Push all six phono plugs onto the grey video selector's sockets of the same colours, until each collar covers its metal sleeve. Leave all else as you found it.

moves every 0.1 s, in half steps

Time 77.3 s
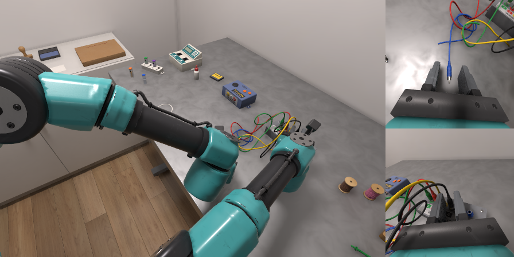C545 R586626368550516585586500449020 L524638349533564569590500456040

R496494490500498500500 L497488500
R489486477497496500500 L494472500
R491480462491490503500 L493456498500498500500
R491482453489484505500 L490444498
R499484439484480507500 L487432498
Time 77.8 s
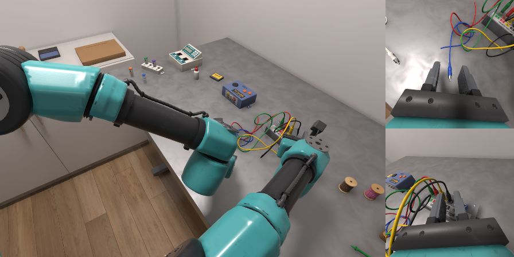C545 R584622361544521587590499455020 L522629349533564569590500457040

R502482428479476507500 L484420501497500500500
R486474425476472507500 L477412505497498500500
R461468429474470508500 L470408515
R444464437474470505500 L461412526499498501500
R431464447473470504512 L453424540
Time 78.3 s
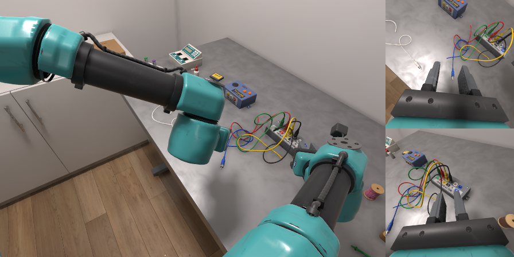C545 R577615342519542589598497480020 L515605352532566569591500458040

R421464456472470502500 L444438552500498500500
R414464463473472501500 L440450561500498500500
R407470479472472500500 L438468568499498501500
R401474493470472498500 L434478573499498501500
R398482513469474494500 L434486575499498499500
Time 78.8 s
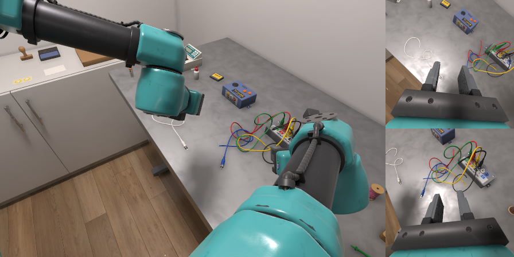C545 R553607334497564577600496507032 L499593369530566568591500460040

R398488527468476492500 L434488575500496500500
R399496542468480492500 L435492577
R403502552466482491500 L434490575500498500500
R407508562466482491500 L434490575
R411512567465486490500 L434490575500498500500
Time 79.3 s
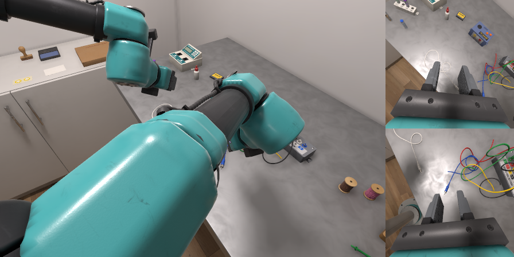C545 R527606345490584553596494528032 L480590390529566569592499461040

R416518565466488488500 L434490575503498500500
R417524564466490488500 L434490575503498500500
R417534564463492488500 L434492575
R420542561463492488500 L434490575500498500500
R430552551463494488500 L438490571501498499500
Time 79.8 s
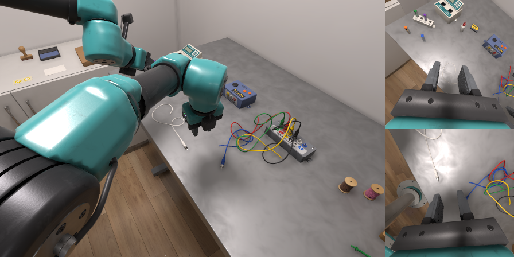C545 R504613362497598521592495538032 L462588411528566570593500463040

R443560542463496488500 L444490566501498499500
R459562532465498490500 L450492557503498500500
R473558521469498491500 L458494546
R483546511475498494500 L470494535
R487534507480500497500 L478496527500498500500
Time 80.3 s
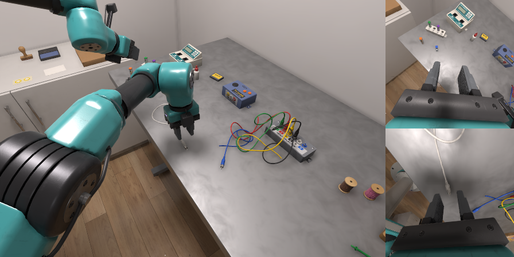C545 R494628370506599490591499542032 L450586425527564571593500464040

R494520503490500498500 L488498514
R499510501496500499500 L496500504
hold
R499502501
hold
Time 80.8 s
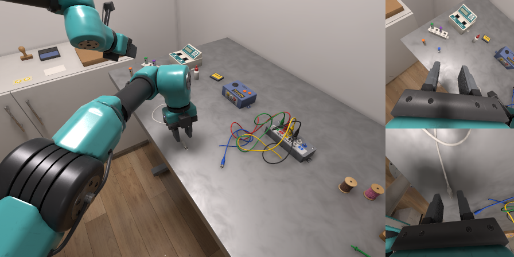C545 R493631371507599485591500542032 L448586427527565571594500465040

hold
hold
R501508499500500500485
R501518499
R500526500
R499528499
